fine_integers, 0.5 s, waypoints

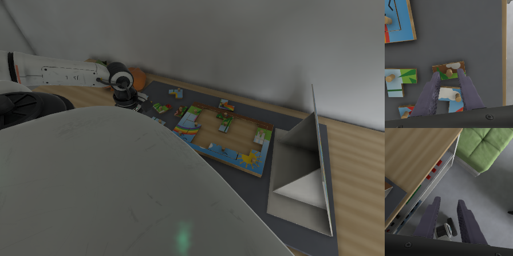R 360 -271 305, 22 -12 -97, -49 -87 0, 34. L 202 531 54, 0 0 -100, -85 -52 0, 34. Base. Head 55 47. Camera 116 65 572, 39 56 -73, 82 -57 0
36038,-27098,30457,29575,-7783,3740,3399,20219,53077,5442,-27388,15336,0,3404,0,0,0,9607,8193

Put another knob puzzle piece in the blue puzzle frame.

36041,-27094,30458,29575,-7782,3742,3398,20238,53051,3481,-27388,15336,-3,2704,0,1,-3,9605,8193
